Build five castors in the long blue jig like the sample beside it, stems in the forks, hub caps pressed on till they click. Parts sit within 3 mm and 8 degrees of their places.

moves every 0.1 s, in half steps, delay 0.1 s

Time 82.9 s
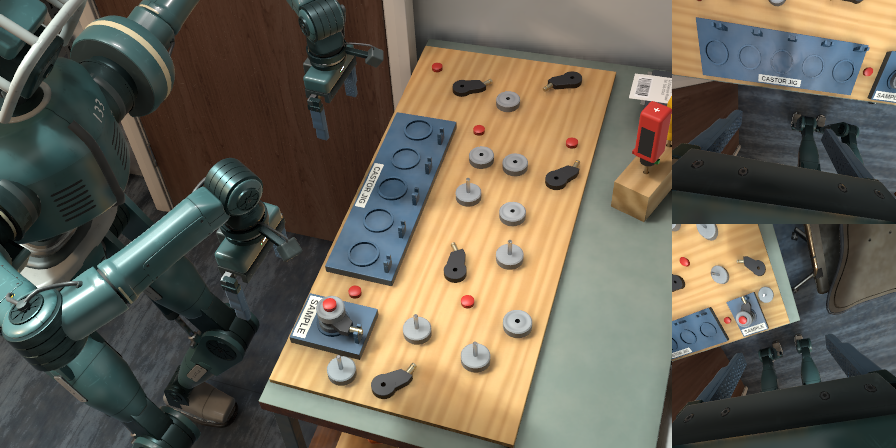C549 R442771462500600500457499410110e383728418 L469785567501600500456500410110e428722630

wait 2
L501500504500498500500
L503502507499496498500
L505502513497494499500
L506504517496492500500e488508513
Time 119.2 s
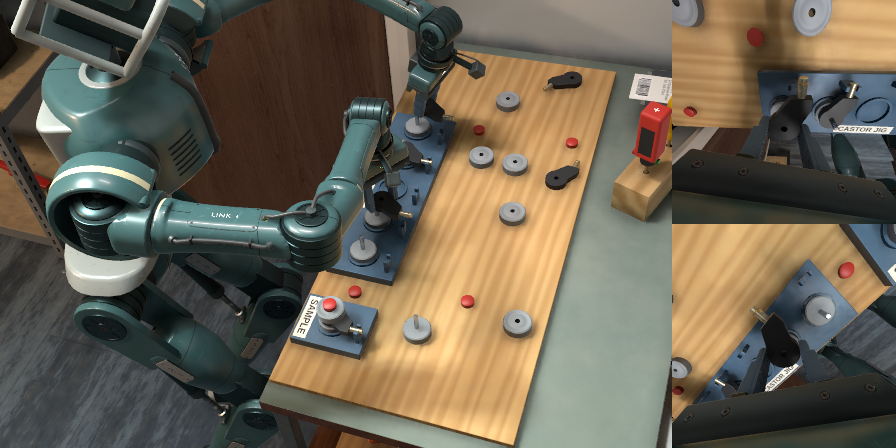C549 R484816540500600500417500444040e463752468 L509815602482598511445500416040e459752639

R483510524 L478510515
R486512520 L482512514
R492512512 L488512507
R497512503 L495512504
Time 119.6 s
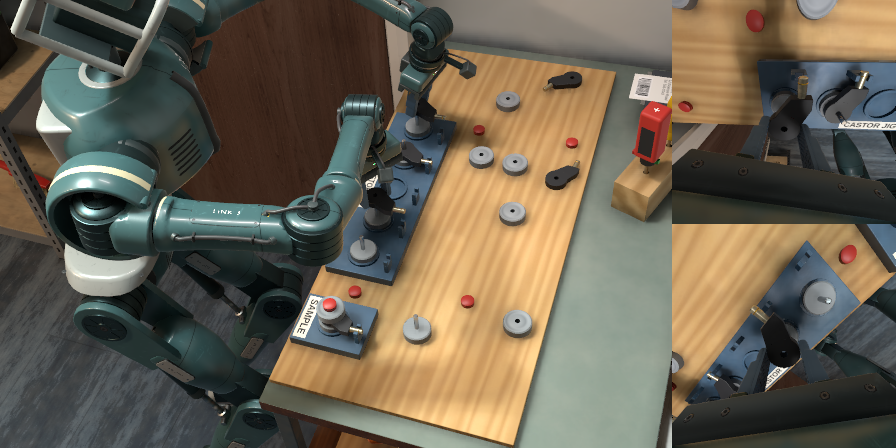C549 R481818544500600500417500444040e464753471 L505817604482598511445500416040e456753643

R500512500 L498512501
R500512500 L500512500
R500512500 L500512500
R500512500 L500510500
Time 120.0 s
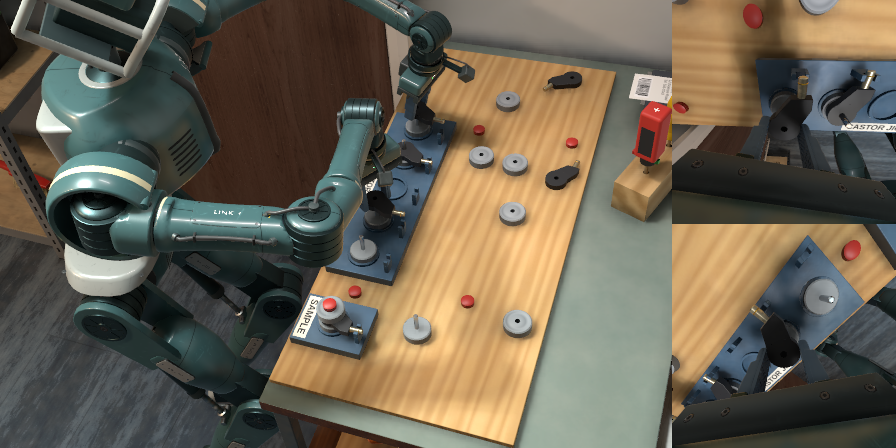C549 R481821545500600500417500444040e464754472 L504820605482598511445500416040e455754643

L500506500
hold
hold
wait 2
R500514500 L500514500
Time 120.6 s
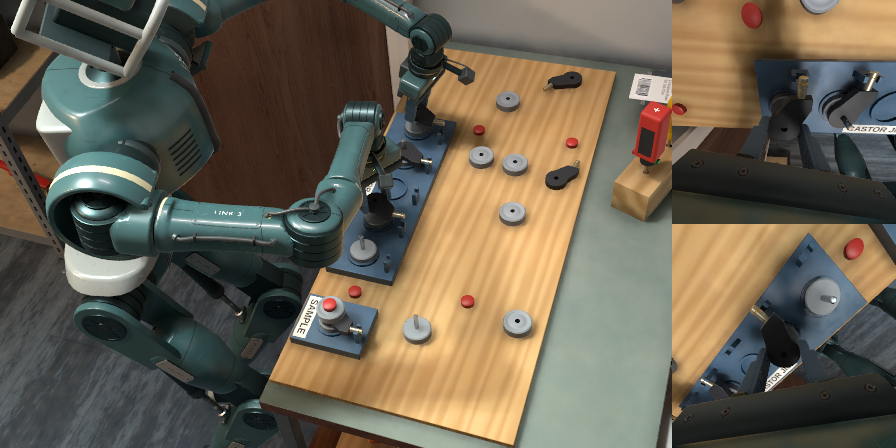C549 R481822545500600500417500444040e464755472 L504821605482598511445500416040e455754643

R500528500 L500528500
R500534500 L500534500
R500528500 L500528500
R500520500 L499520498
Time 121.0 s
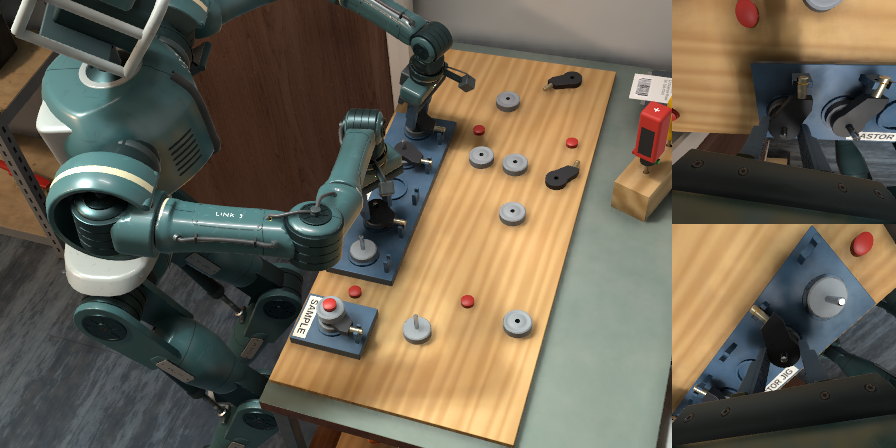C549 R481827545500600500417500444040e463757473 L504826605482598511446500416040e455756642

R500512500500500500515 L500512500499500498515
L500504500
hold
hold
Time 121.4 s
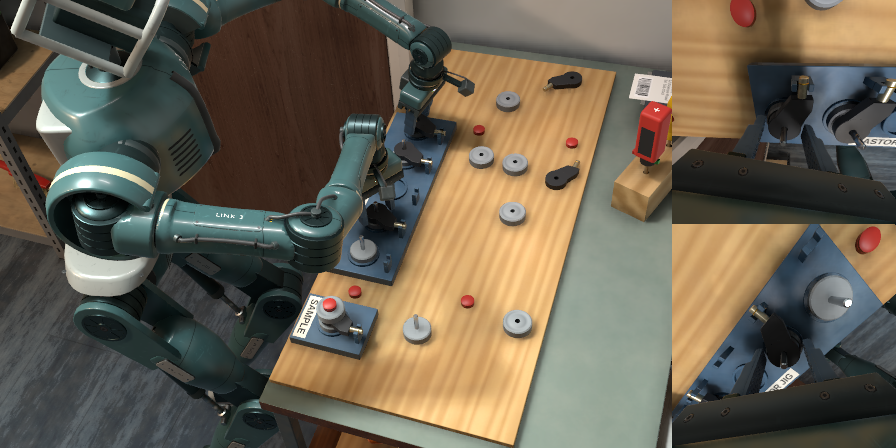C549 R481830545500600500417500444055e463759473 L504828605483598511445500416054e455758642

R500496500 L500496500
R502480499 L500478500
R506466493499500498508 L505458502500498500508e501478504
R524472474497496497500 L524444508496492495500e500470506
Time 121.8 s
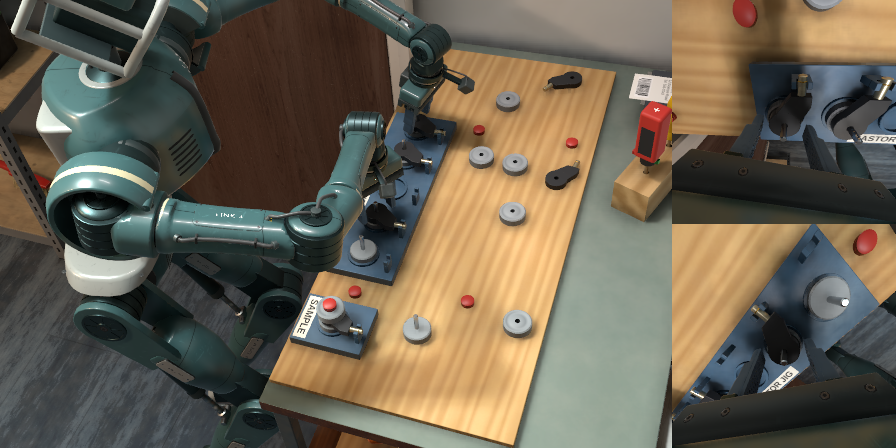C549 R481827545500600500417500444056e463758473 L504826605483598511446500416056e455757642

R546490448495492498500 L549446515492484486500
R569498424492488495500 L581460527489476476500
R581500411488484492500 L605476534486468469500
R587500404486482491500 L620492539484462463500
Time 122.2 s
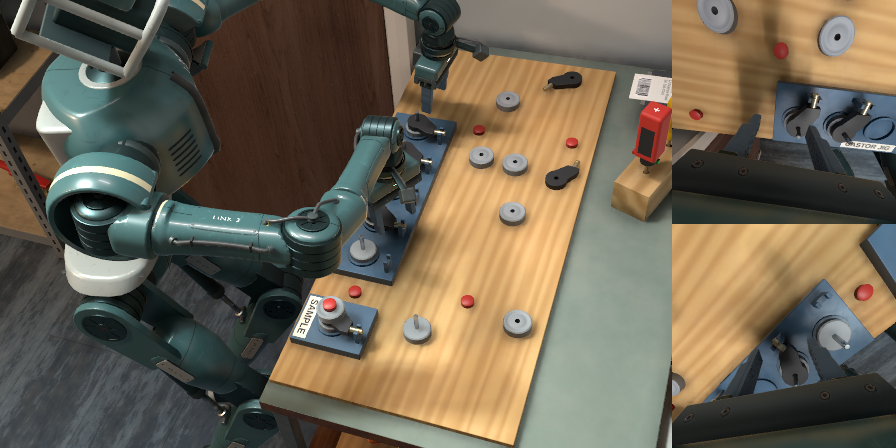C549 R492824533504600496421500438063e463755467 L517816609494600503457500410063e455752643

R589500403485480489500 L624504542487460460500
R588498406486478486500 L622516543491462459500
R588498406486478486500 L614526540493464460500e519516471
R589498403486478486500 L592540533496470467500
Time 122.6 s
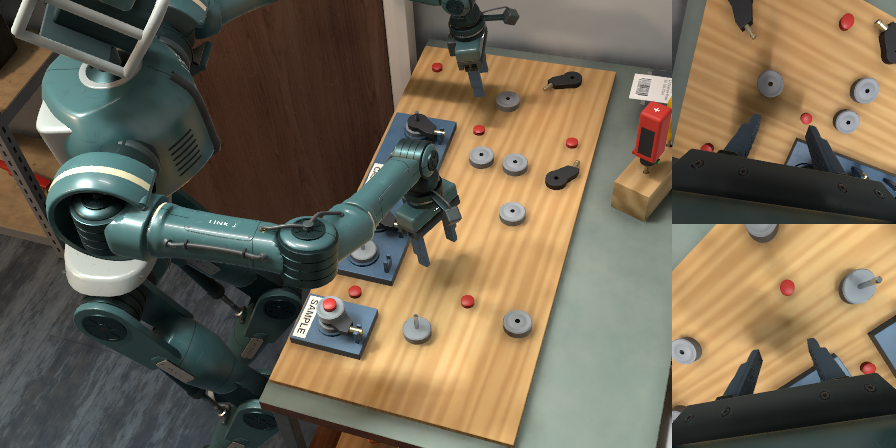C549 R511824513513598487431500427063e462752461 L542817618521598496484500401063e457755640

R588498406488478485500 L566548526499478475500
R587498409490478485500 L537548513500486483500
R584500412491480487500 L517538506500492489500
R574506420491486488500 L507522502
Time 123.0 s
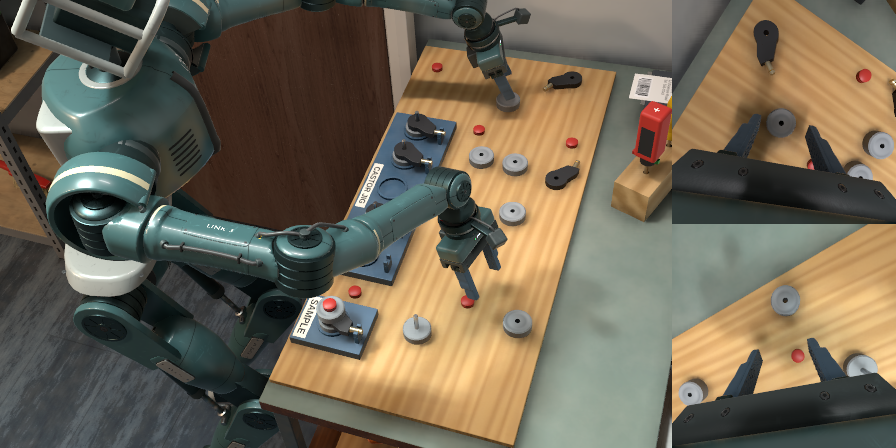C549 R529824494526595483443500418063e461751456 L554826623537593499499500400063e461760634

R561512436493490492500 L502508499
R540518459495492493500 L499502498
R521522477
R509514490
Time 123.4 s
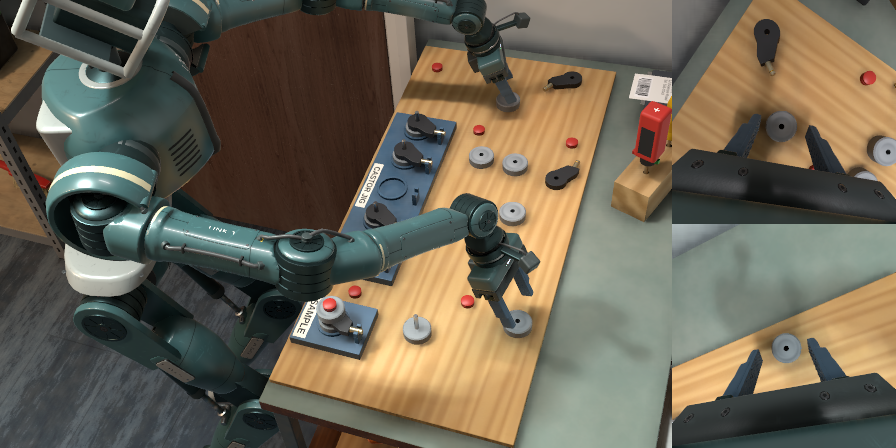C549 R541827482532593481450500414063e461754457 L554828623538593500500500400063e461761633

hold
hold
hold
hold
R497518503 L500516500
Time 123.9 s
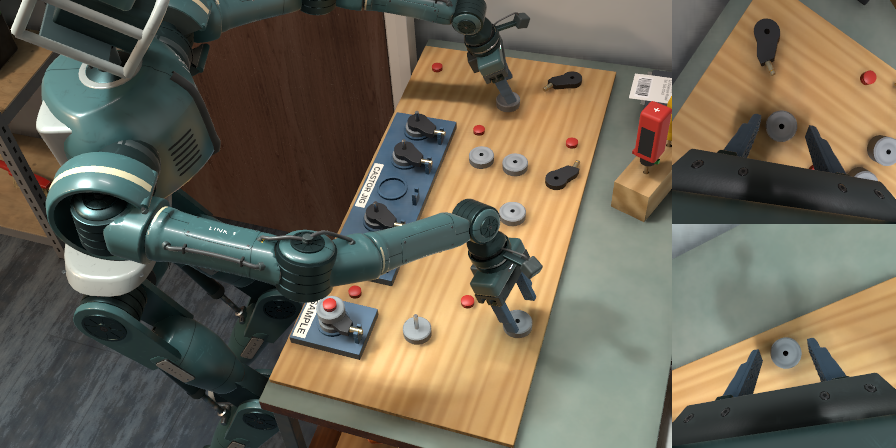C549 R542828481532593481450500414063e461755457 L554828623538593500500500400063e461761633

R494534507 L501532502
R493542505 L501540502
R499534503 L500534500
R500526500 L499524498
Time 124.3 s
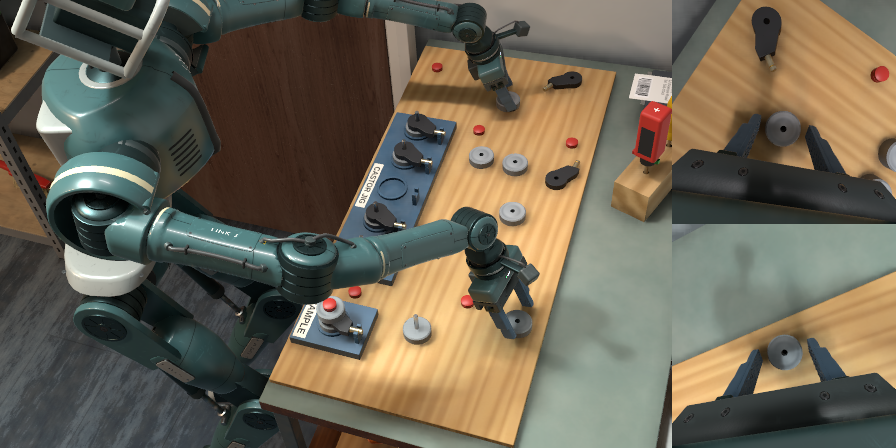C549 R541835482532593481449500414063e461758458 L554834623537593500500500400063e461764631

R500514500500500500460 L500514500500500500460
R498506501500500500460 L501506502500500500460
R500502500500500500460 L500502500500500500460
R500500500500500500460 L500500500500500500460
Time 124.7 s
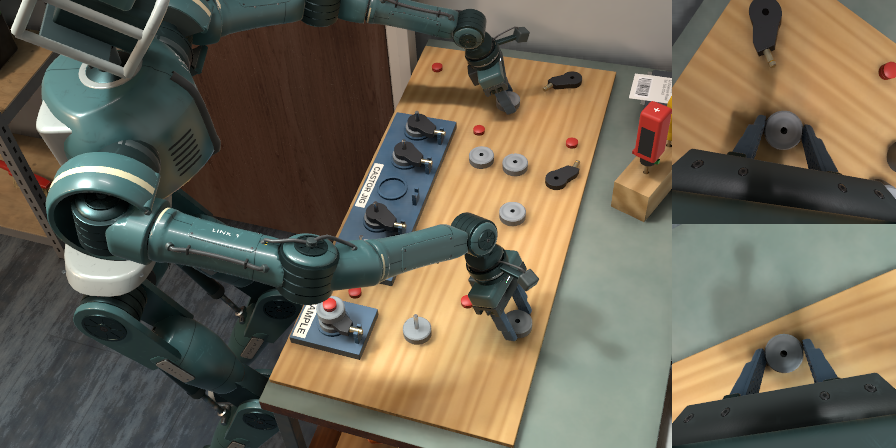C549 R541837482532593481449500414050e461760460 L554837623538593500500500400050e462766630

R500500500500500500490 L500500500500500500490
R500500500500500500490 L500500500500500500490
R500496500500500500490 L500496500500500500490
R500478500 L497474499500502500500
R497454503 L493448494500504500500
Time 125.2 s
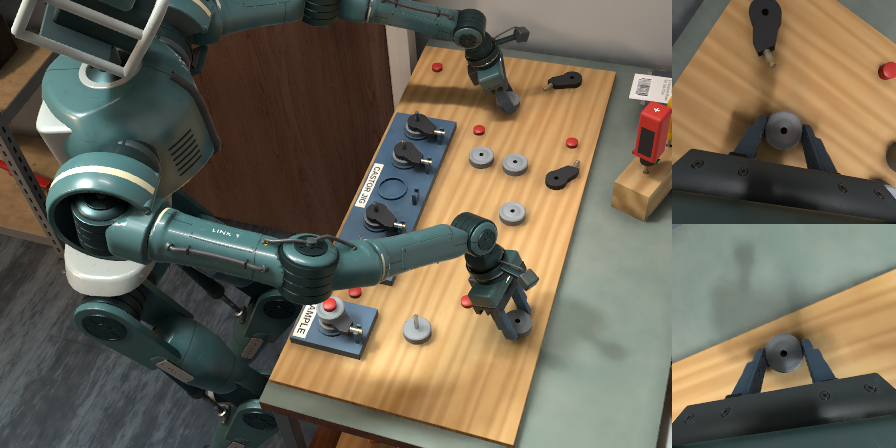C549 R541837482532593481450500414049e461760460 L554836623537593500500500400049e461766630

R487436516 L476430481500510500500
R474432532 L456426463500516500500e473460558
R456438551 L429436444498522501500e462462564
R440448568 L409450426499528503500e457470560
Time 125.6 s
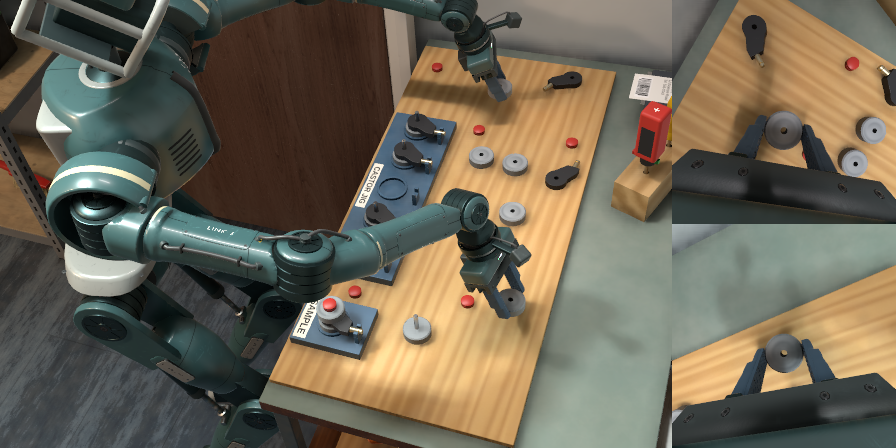C549 R537824487533593481450500414049e460753455 L548822617538592497491500400049e457759639

R428460581 L396468414499534503500e456482551
R422472588 L391480411499536503500e462488540
R420482593 L391488411498534501500e467492532
R418488594 L391492411498532501500
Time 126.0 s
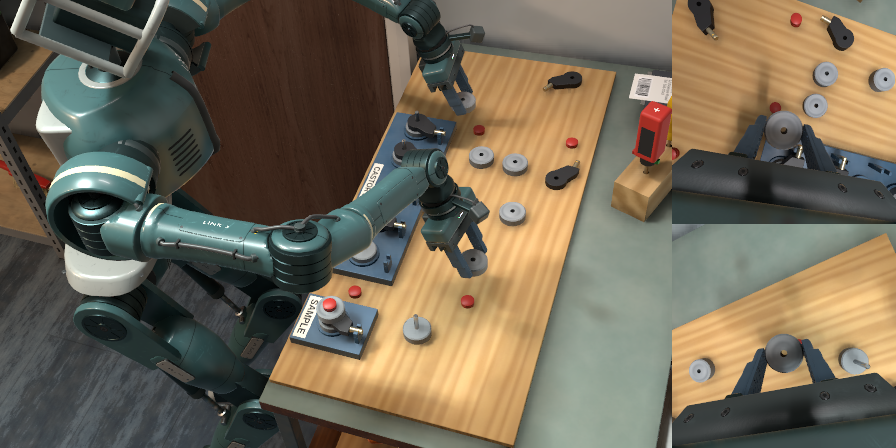C549 R521816503533592481450500414049e461746455 L526815600536593488468500405049e448754650

R418494594 L401498420499526503500
R417498592 L416502432501520502500
R419500591 L438502451501514502500
R421500590503500501500 L457502465498508501500
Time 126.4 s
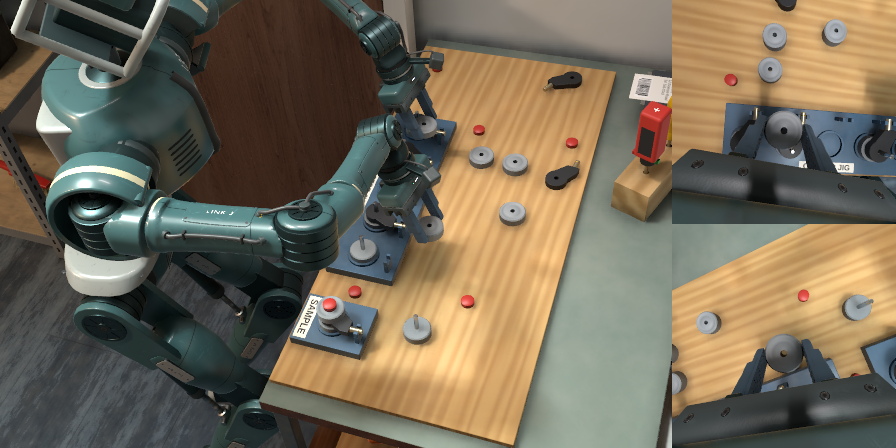C549 R504815523533592480450500414049e463745463 L507814584533593483452501412049e444754653

R430500580 L478502483498504501500
R442502565 L493500494
R456502547
R472500532
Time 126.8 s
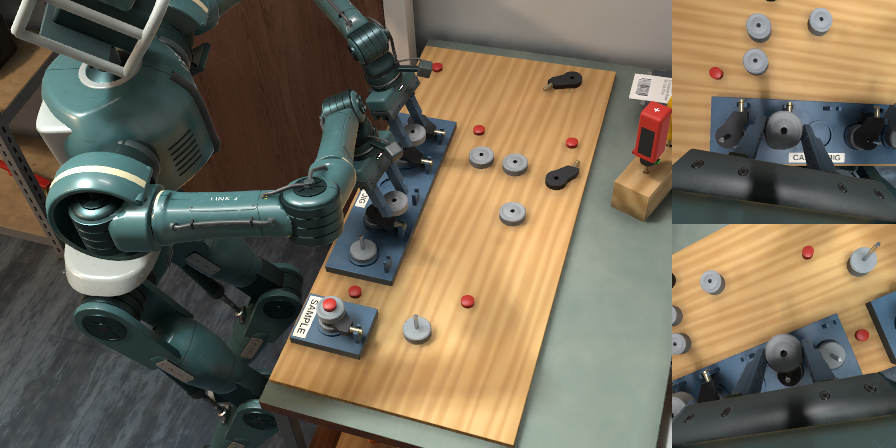C549 R489815538533593481450500414049e464746475 L503814581532593481450500414049e444755653

R487500516
R496500506
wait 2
R490502506 L490504506
R477506513 L478506515
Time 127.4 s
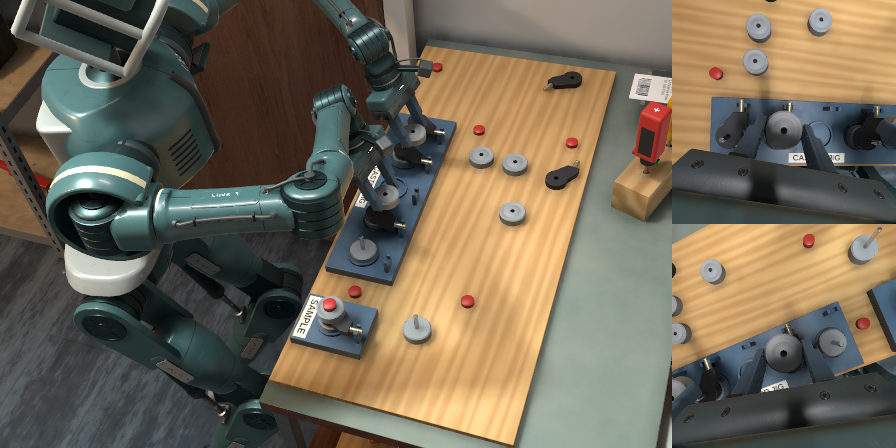C549 R487815541532593481450500414049e465746478 L503814581532593481450500414049e444755653

R474510516 L474508516
R480512514 L480510514
R488514507 L487512509
R493512503 L493512505
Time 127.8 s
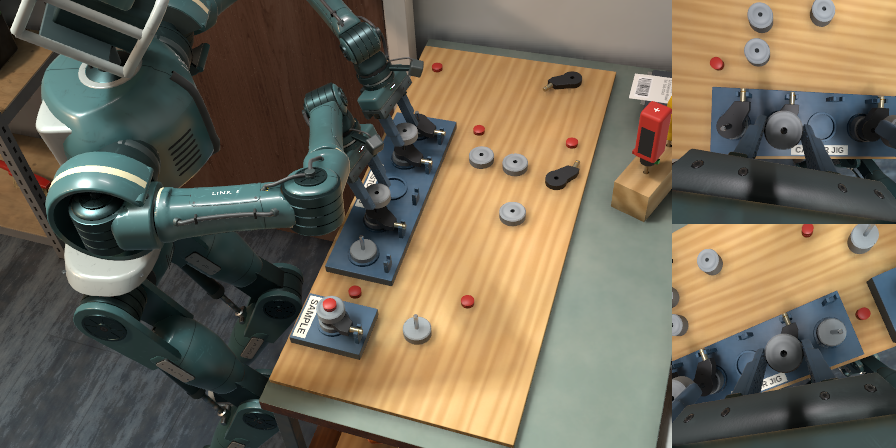C549 R482817544533593481450500414049e464747481 L499816584532593481450500414049e440755656

R496512501 L498512501
R500512500 L500512500
R502512499 L502510499
R500510500 L500510500
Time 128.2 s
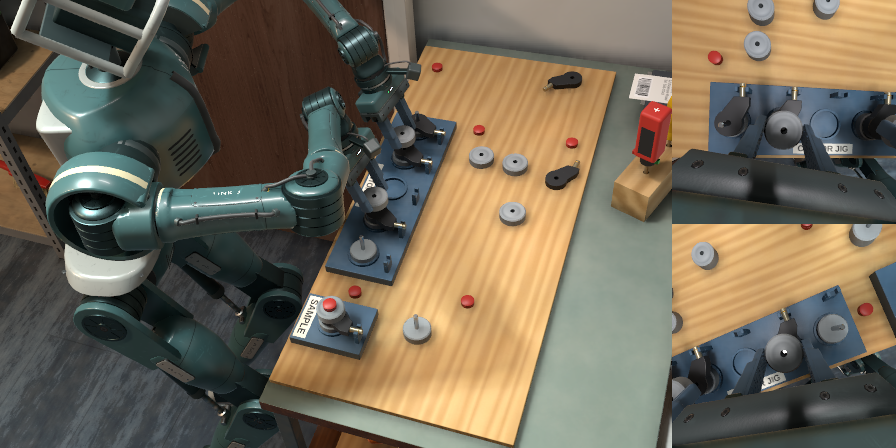C549 R481819544532593481450500414049e464749482 L498819584532593481450500414049e440756656

R500508500 L500508500
hold
R500500500
hold
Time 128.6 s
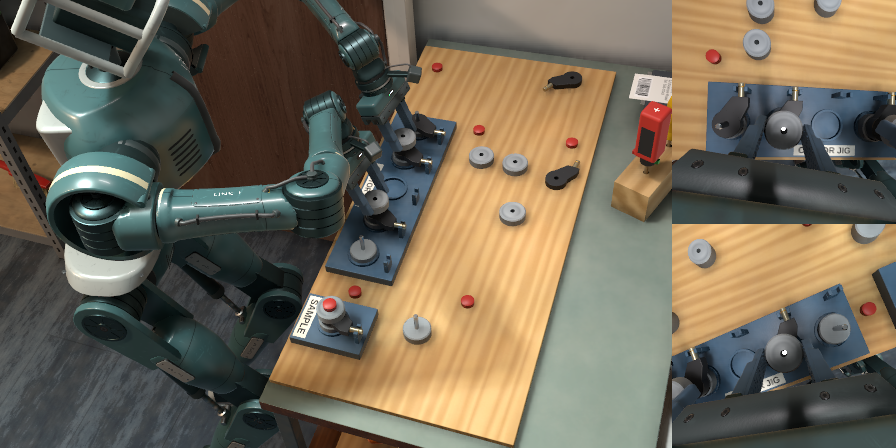C549 R481821544532593481450500414049e464750482 L498820584532593481450500414049e440756656

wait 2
R500512500 L498512501
R500522500 L498522501
R500522500 L499522498
R500514500500500500514 L500514500500500500514
R500506500
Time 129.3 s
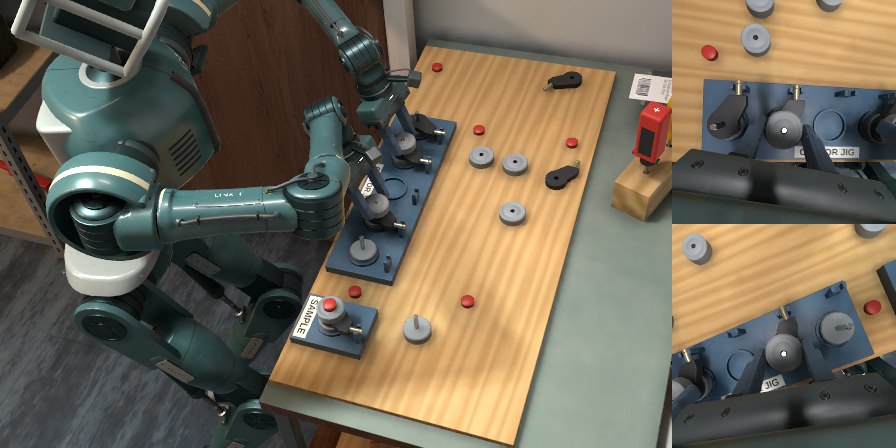C549 R481824544532593481450500414049e464751482 L498823584532593481450500414049e440757656

hold
L500500500
R500496500 L500498500
R500478500 L502480499
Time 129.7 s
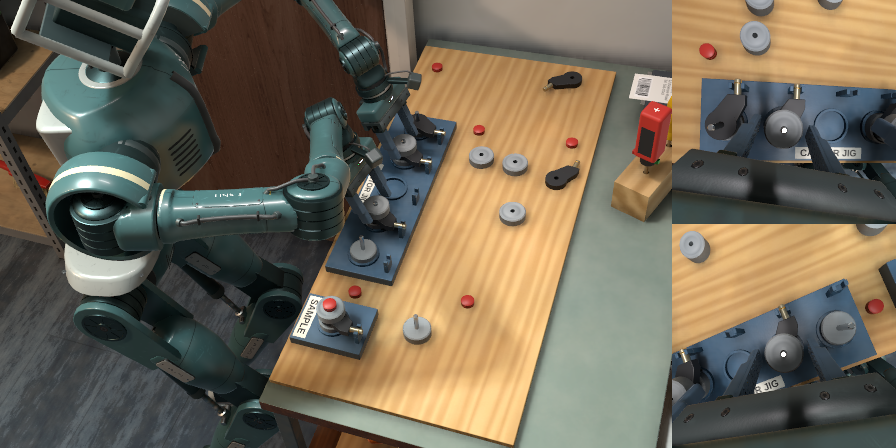C549 R481825544532593481450500414063e464752483 L498824584532593481450500414063e440758656

R501460497500500500474 L506462500e504478500
R513462484501500502500 L525462499501500504500e519482488
R528476466501500504500 L552476497506500510500e537490475
R549490443504500509500 L582492496512500519500e566498444
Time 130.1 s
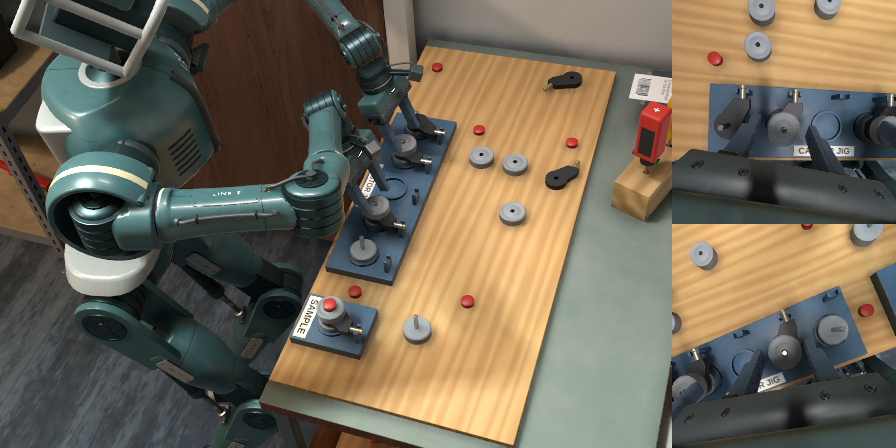C549 R482819543532593482450500414050e464748481 L500818584532593482450500414063e441755655

R562498422507500512500 L602500497516500524500e583498421
R568502414510500515500 L604508497516500526500e586500405
R565502417511500517500 L598516499518500525500
R565502419509500518500 L585526499515500522500
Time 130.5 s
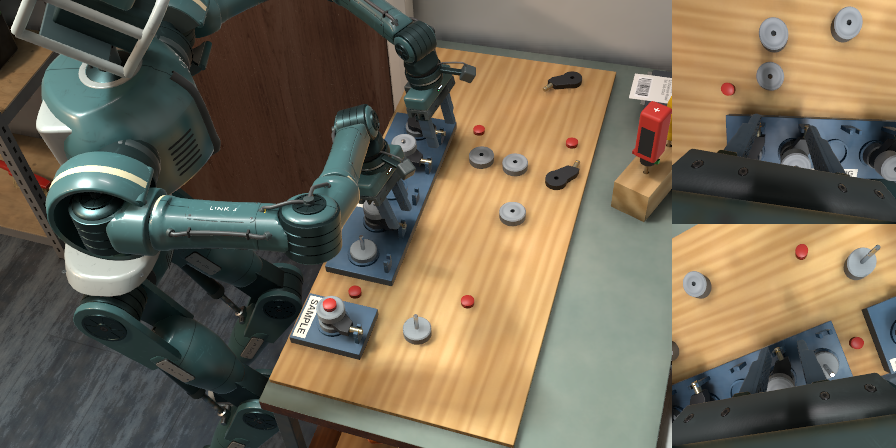C549 R494818529524596486450500414037e463747466 L519818584516598490450499414063e457755640

R568506414510500520500 L572538498514500518500
R571510411512500519500 L549544500509500513500
R572516408512500519500 L526542501507500506500
R562528421510500515500 L510530503
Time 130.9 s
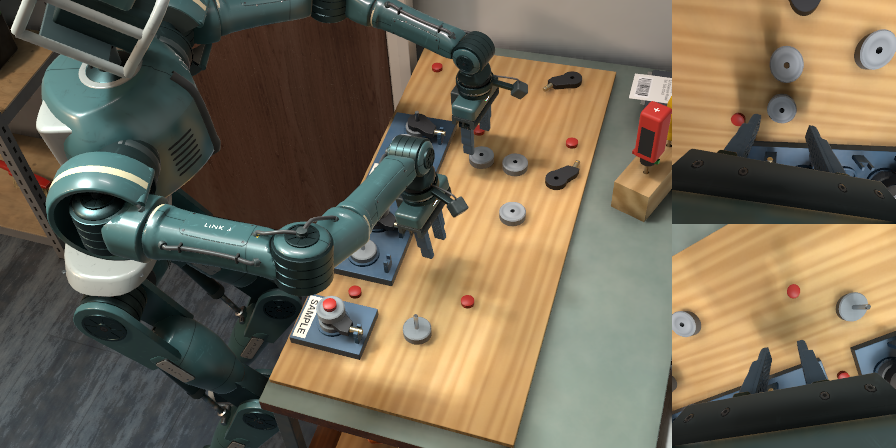C549 R509819511510599494449500414037e461749454 L534825583501600499449499414063e469758619

R548538436507500512500 L503514503502500499500
R531542458505498507500
R517538478501498504500
R508526493
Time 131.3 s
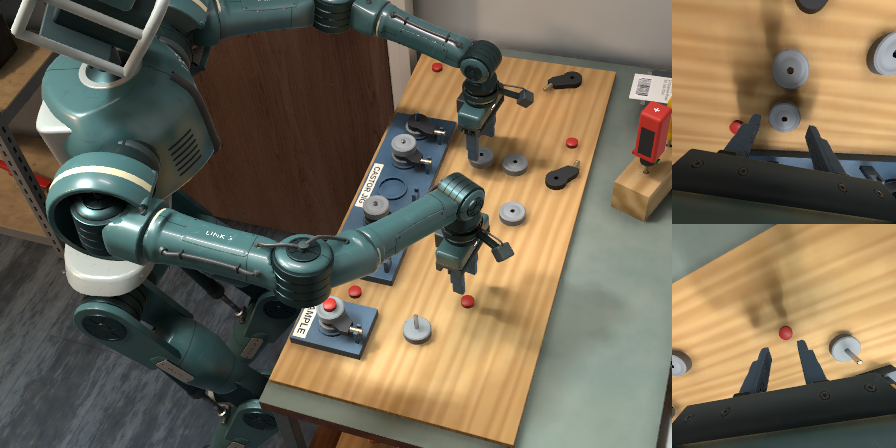C549 R520826498501600500450500414037e460755454 L535829583500600500449500414063e469760616

R502510499
hold
hold
hold
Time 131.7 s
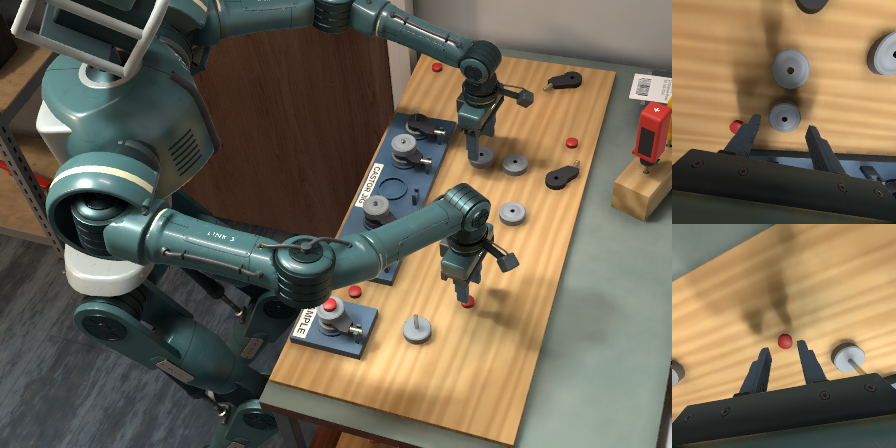C549 R520829497500600500450500413037e460757456 L535829583500600500450500414063e469760616

hold
hold
R501500502
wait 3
R496520500 L499516498
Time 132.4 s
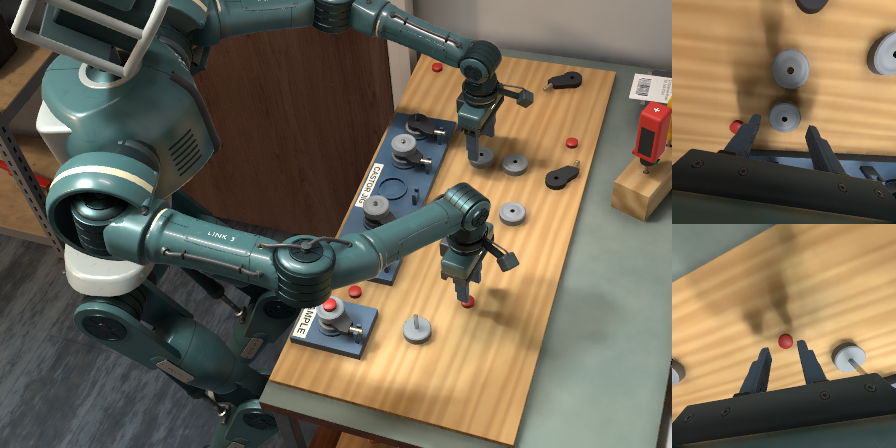C549 R520829497500600500450500413037e460757456 L535829584500600500450500414063e469760616

R492538501 L499534498
R494540500 L499542498
R499528498 L502534499
R499520498 L500524500
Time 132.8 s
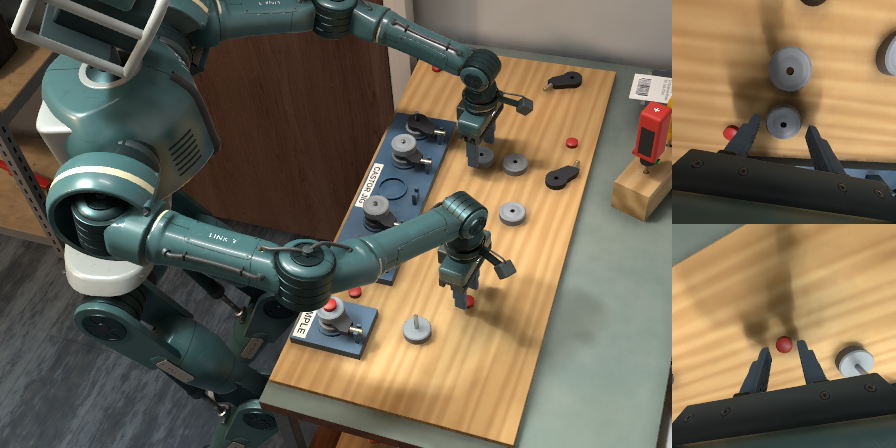C549 R519835497500600500450500413037e460759456 L535834583500600500450500414063e469762614

R500512500500500500463 L500514500500500500460
R500506500 L501506502500500500460
L500502500500500500460
L500500500500500500460
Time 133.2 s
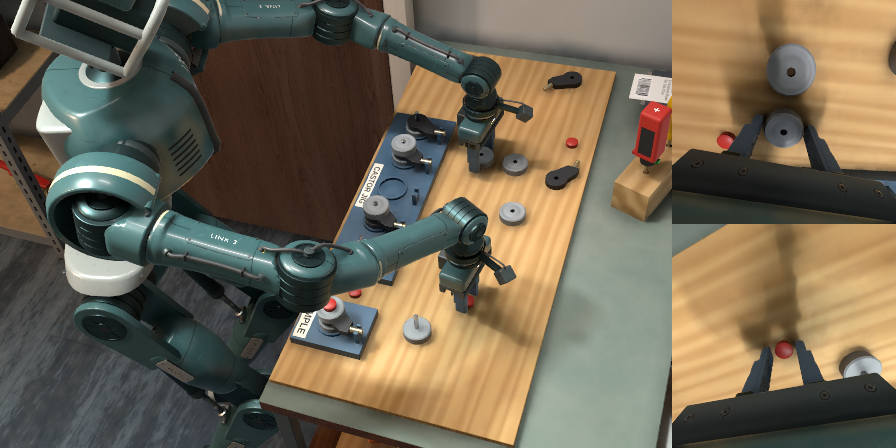C549 R519838497500600500450500413028e460761457 L535838583500600500450500414053e469764612

L500500500500500500490
L500500500500500500490
R500496500 L500496500500500500490
R498476501 L498476501
R496452506 L497450503e500470523
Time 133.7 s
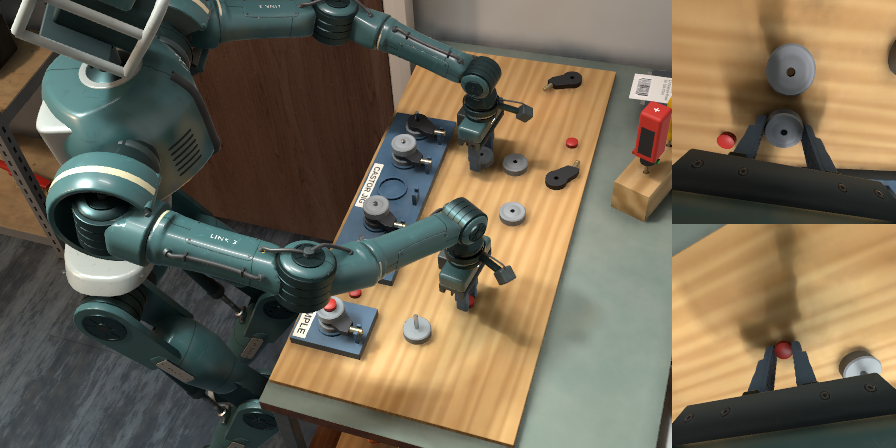C549 R519838497500600500450500413023e460761457 L535837583500600500449500414049e469764613

R488434520 L482422514e492454552
R474430538 L463412527
R457436561 L437422548
R443448580 L418444559
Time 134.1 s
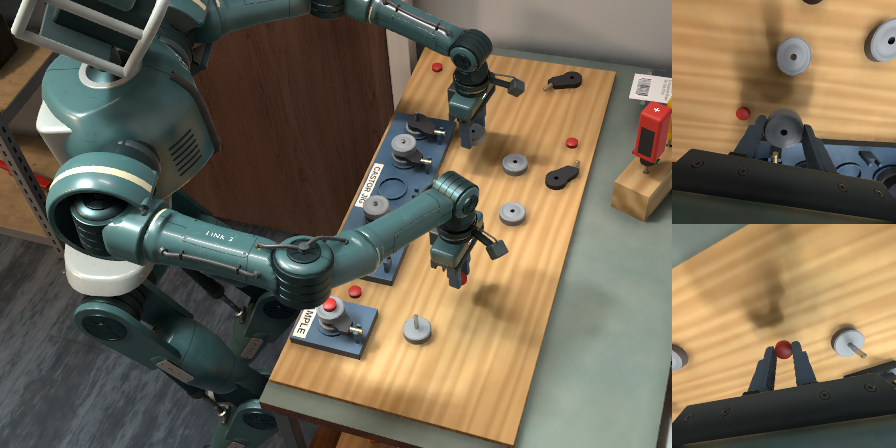C549 R515824502500600500450500413023e460755454 L530821587501600500449501414049e467756623

R433462594 L416468560
R429474598 L425486555499498503500
R427484601503500501500 L443496541
R430490598e511492545 L461500528
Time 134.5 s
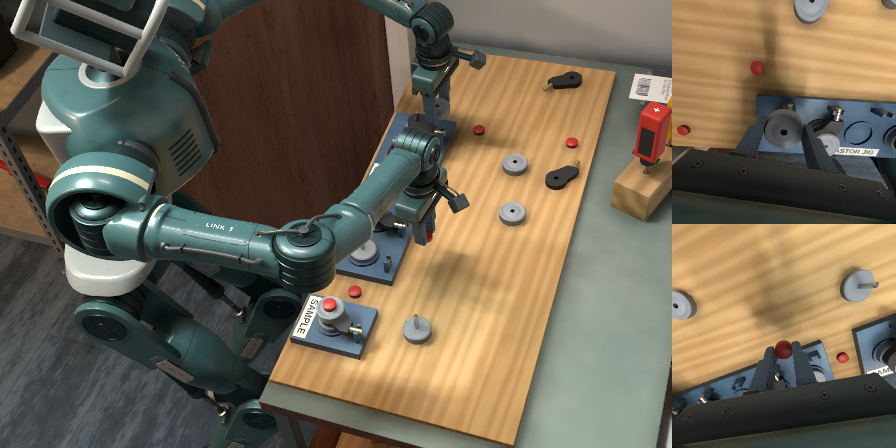C549 R501817521500600499450500413023e461750458 L514815599500600500450500413049e456752642

R439496586e512492549 L480500514
R449500573 Le496496506
R463502553
R475496535
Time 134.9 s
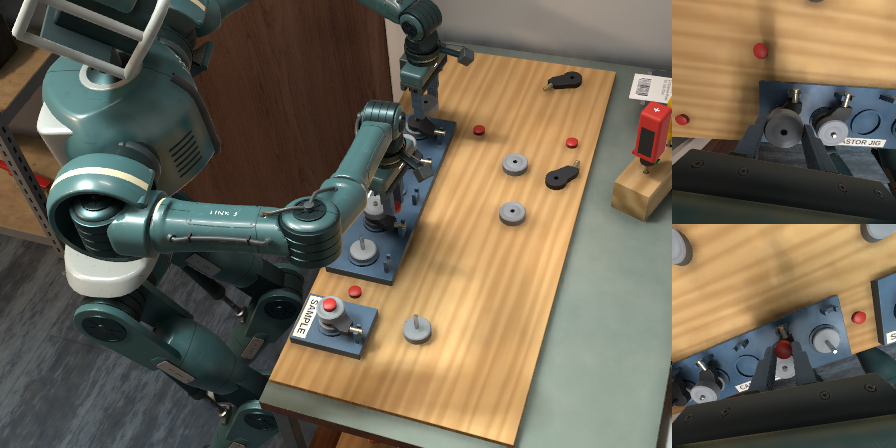C549 R489816538500600500450500413023e464749467 L510815602500600500450500413049e451752647

R485502517
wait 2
R500500500
R498500501 L498500501
R488504507 L490504506
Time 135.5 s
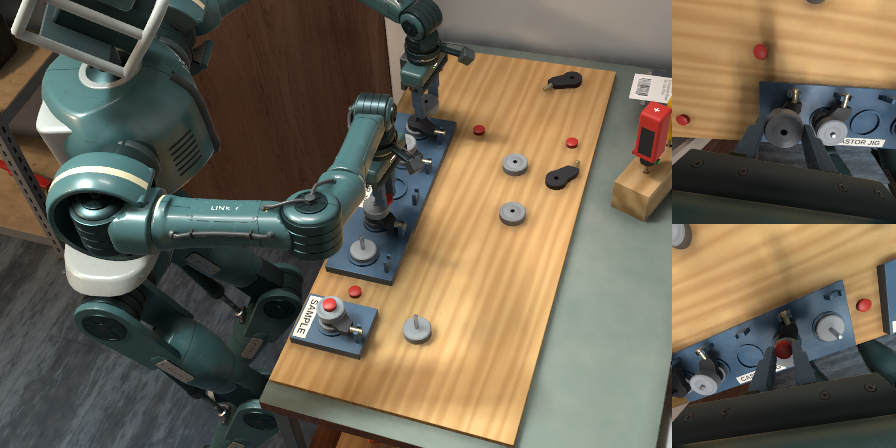C549 R486816542500600500450500413023e464749471 L510815601500600500450500413049e452751647

R477506513 L478506510
R474510516 L475510512
R480512514 L478510510
R486512508 L488512507
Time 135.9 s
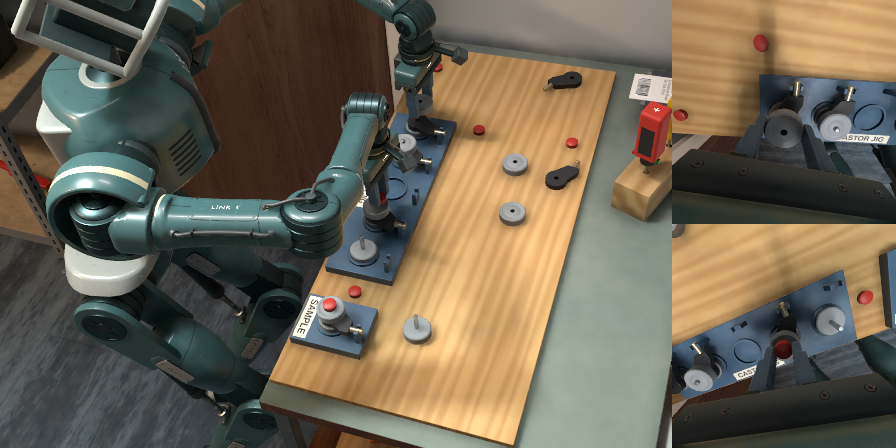C549 R482817544500600500450500413023e464749472 L506816603500600500450500413049e449752650

R493512505 L494512502
R498512501 L498512501
R500514500 L501512502
R502512499 L501512502
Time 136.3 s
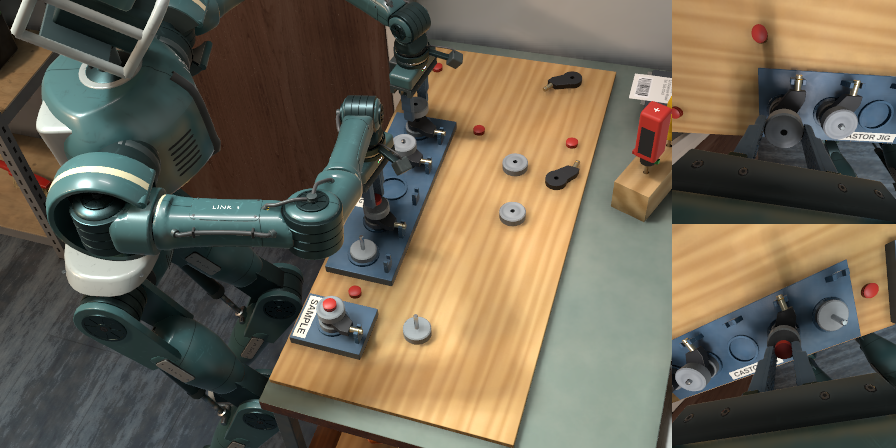C549 R480820545500600500450500413023e464751473 L505819604500600500450500413049e448753651

R500514500 L500512500
R500514500
R500520500
R500524500
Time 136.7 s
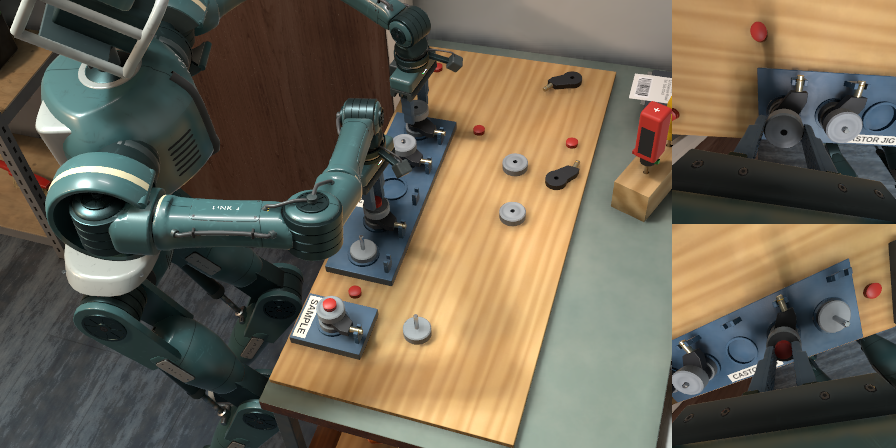C549 R480821545500600500450500413023e464751473 L505821604500600500450500413049e448753651

R499528498
R500528500
hold
hold
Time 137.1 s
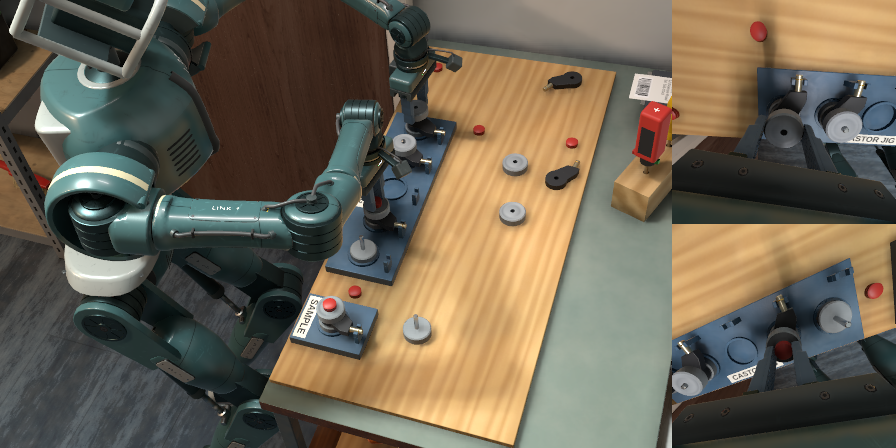C549 R480822545500600500450500413023e464752473 L504821604500600500450500413049e448753651

hold
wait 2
L504502500
hold
hold
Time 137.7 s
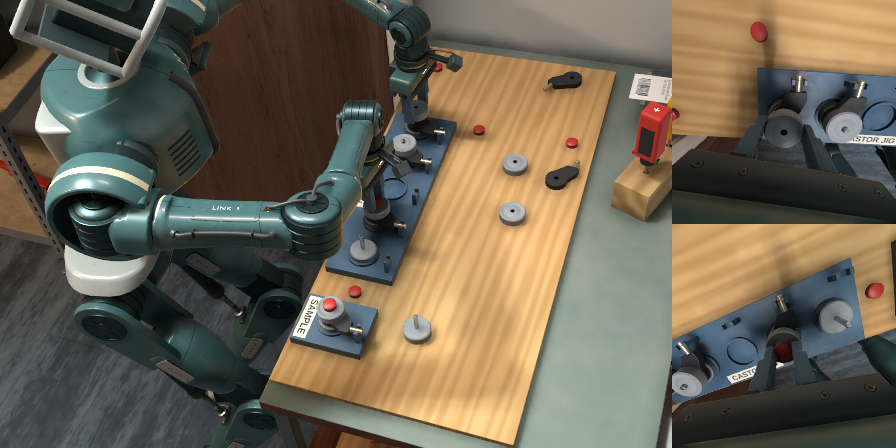C549 R480822545500600500450500413023e464752473 L505821604500600500450500413049e448753650

hold
R499514498 L502514499
R499506498 L502524499
R500502500 L500524500
R500500500500500500514 L500514500500502500514
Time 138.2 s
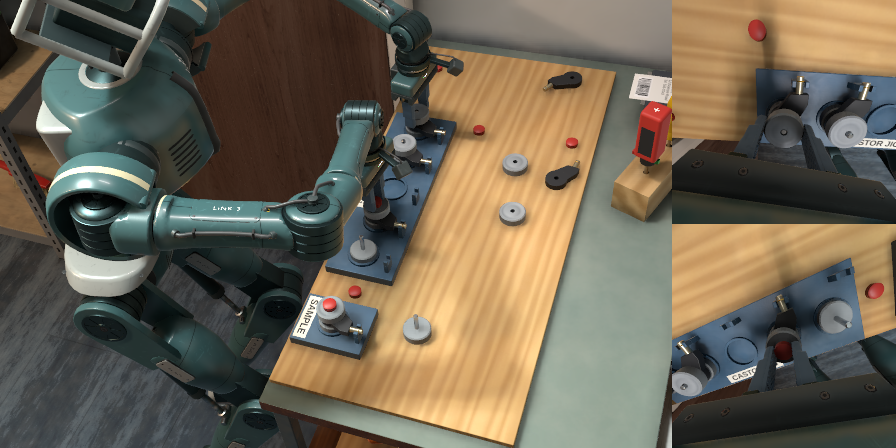C549 R480822545500600500450500413023e464752473 L505824604500600500450500413049e448754650

hold
L501502502500500500500
hold
R502498499 L500498500
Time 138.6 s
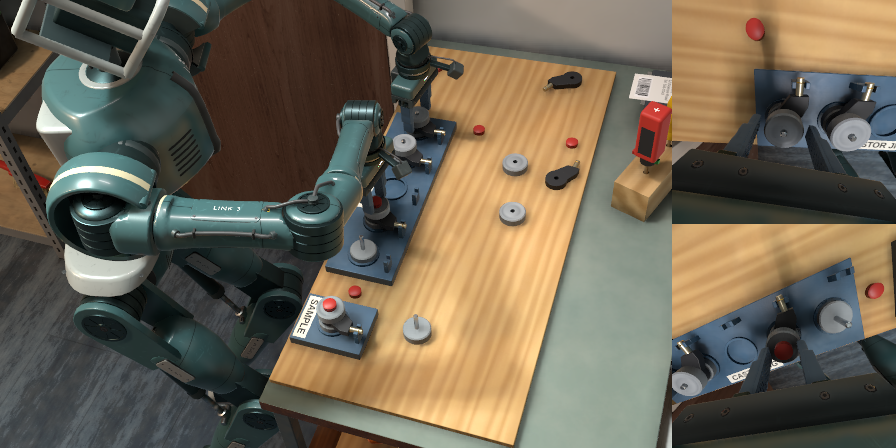C549 R480822545500600500450500413037e464752473 L505825604500600500450500414063e448755650

R501480497 L500476500
R502466489500500500487 L501456504500496500474
R509472458497498499500 L507460525499480496500
R519490422497494499500 L514478548498460494500
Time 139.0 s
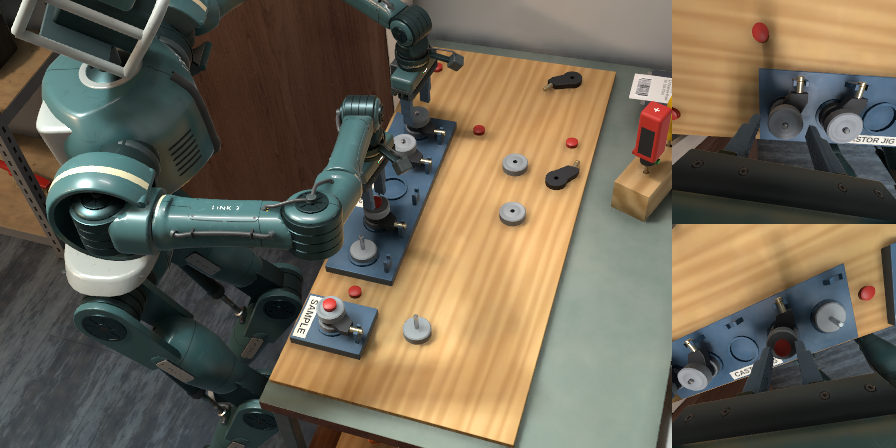C549 R481817543500600500450500413027e464750472 L505819605500600500452500412063e448754651

R529500392499488496500 L522494569497434493500e473490523
R532500376498484494500 L525500576498414488500e471488524
R533500369496482495500 L525500576501404487500
R533502367495482493500 L522500573503402486500
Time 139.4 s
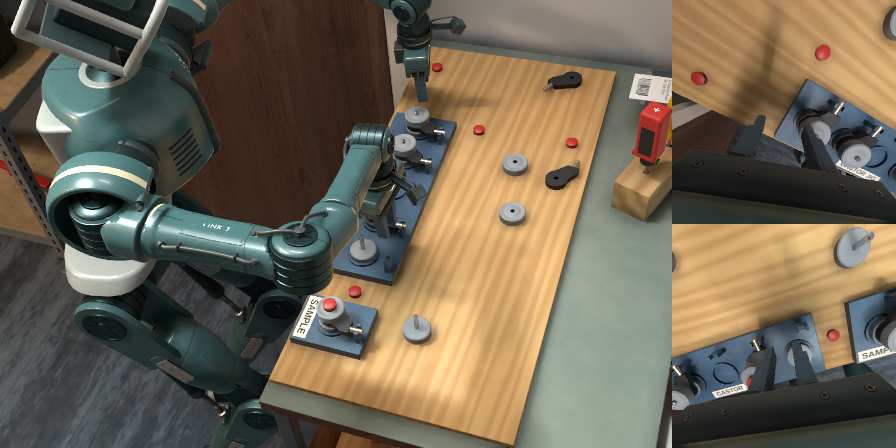C549 R487817520504600499458501409024e461747454 L509818619507600500501500400046e442751655

R533502369495482493500 L520500569505404485500
R532502372498484494500 L518502568506404487500
R527508387498486494500 L518504568508402488500
R524516405497490497500 L518504568511402489500
